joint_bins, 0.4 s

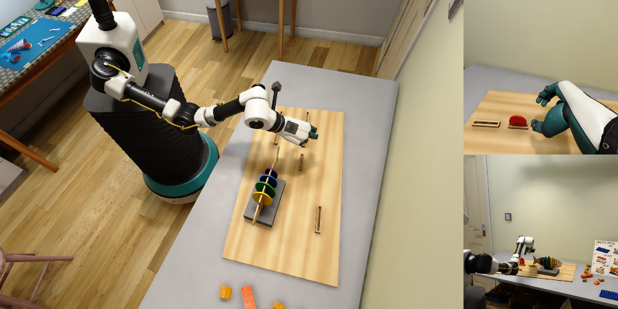R joints 66 15 65 20 -73 29, 757 -326 145, 28 42 -86, 89 -44 8, 35, tips 15 22 124, 24 72 125, 7 72 125, -10 40 66, -21 39 59. Torso joints 219. Base. Camera 641 -863 864, -15 52 -84, 99 7 -14

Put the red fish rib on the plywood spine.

138 125 101 149 134 95 93 128 128 128 128 128 128 128 128 128 128 128 128 128 128 128 128 128 128 128
